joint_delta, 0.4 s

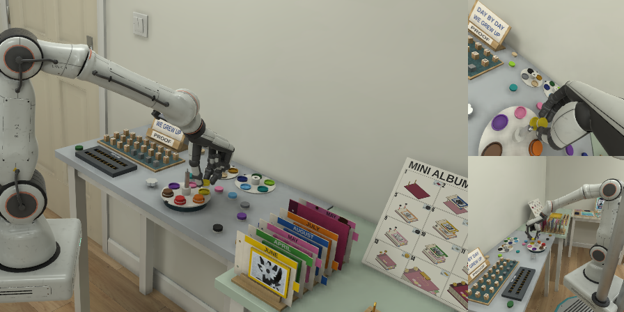R joints -11 -3 119 19 39 -58, 551 178 878, 0 -2 -100, 78 63 -1, 20, tips 21 45 177, 34 86 178, 8 87 178, -14 58 83, -30 58 75. Torso joints 341. Base. Camera 333 -1245 1595, 19 90 -40, 98 -17 8

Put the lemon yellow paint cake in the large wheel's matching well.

R493509505524487482485t500507498i500497499m501497498r500502497l500501497 B500500500
